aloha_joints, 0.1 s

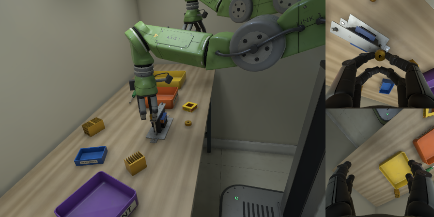R joints 35 -19 87 49 108 162 15, 408 -431 229, 0 0 -100, 55 84 0, 126, tips 18 -74 147, 18 74 147, -18 74 147, -18 -74 147. L joints -15 -26 79 44 36 -117 -5, 474 103 93, 6 3 -100, -52 85 0, 18, tips 18 17 146, 18 -17 146, -18 -6 141, -18 6 141. Torso joints 775. Base. Camera 212 621 435, 32 -81 -49, -94 -31 -11
[-0.265, -0.448, 1.382, 0.776, 0.635, -2.038, -0.079, 0.14, 0.018, 0.017, 0.146, 0.018, -0.017, 0.146, -0.018, -0.006, 0.141, -0.018, 0.006, 0.141, 0.620, -0.336, 1.523, 0.863, 1.879, 2.827, 0.265, 1.00, 0.018, -0.074, 0.147, 0.018, 0.074, 0.147, -0.018, 0.074, 0.147, -0.018, -0.074, 0.147, 0.775, 0.000, 0.000, 0.000]

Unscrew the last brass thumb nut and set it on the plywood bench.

[-0.267, -0.464, 1.430, 0.729, 0.629, -2.060, 0.439, 0.03, 0.018, 0.001, 0.139, 0.018, 0.007, 0.136, -0.018, 0.005, 0.136, -0.018, -0.005, 0.136, 0.620, -0.336, 1.524, 0.862, 1.878, 2.828, 0.265, 1.00, 0.018, -0.074, 0.147, 0.018, 0.074, 0.147, -0.018, 0.074, 0.147, -0.018, -0.074, 0.147, 0.775, 0.000, 0.000, 0.000]
